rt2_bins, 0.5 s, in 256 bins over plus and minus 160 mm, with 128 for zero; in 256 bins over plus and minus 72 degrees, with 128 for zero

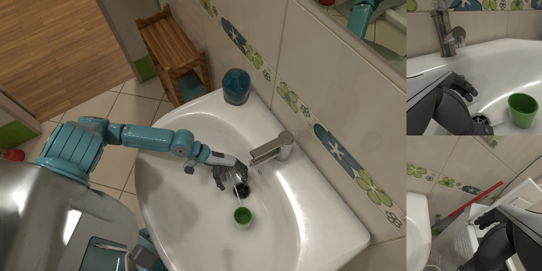R 433 32 1245, 0 0 -100, 100 0 0, 96, tips 15 -12 123, 21 106 124, 4 106 125. L 340 380 811, 38 -47 -80, -84 -53 -9, 59, tips 15 -10 125, 21 -85 126, 4 -83 126. Camera 440 112 1712, -24 41 -88, 95 29 -13

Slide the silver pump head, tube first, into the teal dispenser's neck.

0 128 128 128 128 128 128 0 128 128 128 128 128 128 128 128 128 99 172 124 150 133 131 106 128 127 128 128 130 128 128 128 128
